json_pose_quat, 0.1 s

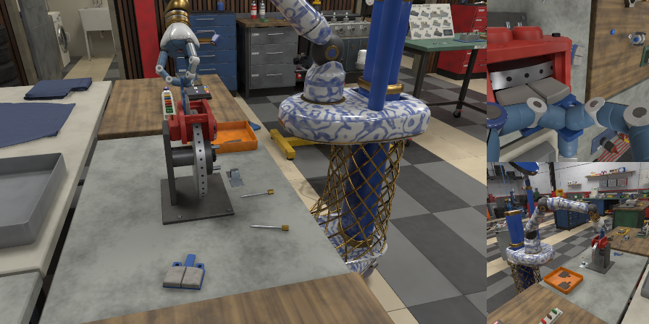R 575 320 1097, 3 62 -78, 50 67 55, 3, tips 0 -9 132, 6 1 130, -11 6 133. Base. Camera 630 1158 1318, -20 -87 -46, -97 23 -1
{"arm": {"position": [0.575, 0.320, 1.097], "rotation": [0.073, -0.247, -0.911, -0.321], "gripper": 0.003, "thumb": [0.000, -0.009, 0.132], "index": [0.006, 0.001, 0.130], "middle": [-0.011, 0.006, 0.133]}, "base": [0.000, 0.000, 0.000]}

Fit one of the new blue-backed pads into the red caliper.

{"arm": {"position": [0.575, 0.319, 1.092], "rotation": [0.071, -0.246, -0.912, -0.321], "gripper": 0.000, "thumb": [0.000, 0.000, 0.125], "index": [-0.006, -0.004, 0.120], "middle": [0.008, -0.003, 0.117]}}
